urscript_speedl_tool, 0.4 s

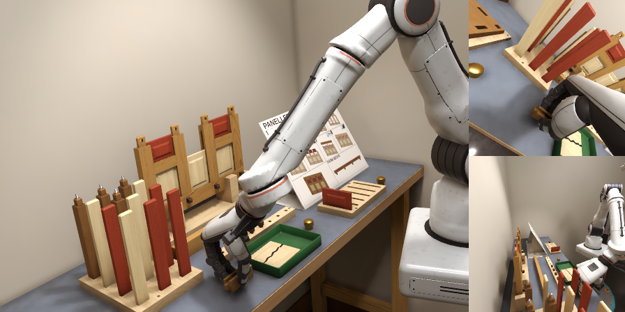R -63 577 921, 11 99 13, -76 0 65, 17, tips 21 46 176, 34 84 178, 9 85 178, -14 57 90, -30 56 81. Base. Camera 610, -3 30 95, 99 11 0

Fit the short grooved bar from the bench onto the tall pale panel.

speedl(in_tool([-0.039, 0.021, -0.114, 0.00, 0.00, 0.00]), a=5)
rq_move(252)
set_thumb([0.000, 0.000, 0.000])
set_index([-0.001, -0.002, 0.000])
set_middle([0.000, 0.000, 0.000])
set_ring([-0.001, 0.002, -0.013])
set_little([-0.002, 0.003, -0.010])
set_base([0.000, 0.000, 0.000])
